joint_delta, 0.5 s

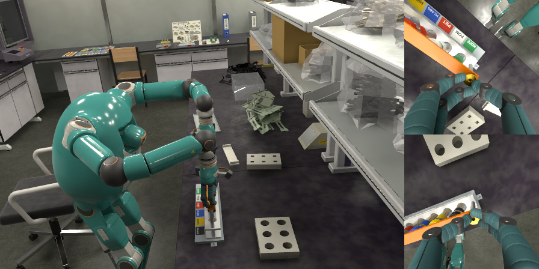R joints 78 64 -51 81 85 -98 129, 546 -322 974, 1 1 -100, -13 -99 -1, 4, tips 0 -8 142, 12 6 143, -12 20 148. L joints 97 37 -69 89 -89 94 -151, 474 27 975, 0 1 -100, -72 69 1, 0, tips 0 9 141, 12 -18 147, -12 0 141. Torso joints 470. Base. Camera 764 -1328 1702, -20 89 -42, 98 19 -8

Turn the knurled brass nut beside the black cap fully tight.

R497503499507502495507530t500481504i500521504m500503499 L497498499506497493503509t500505500i500495500m500495501
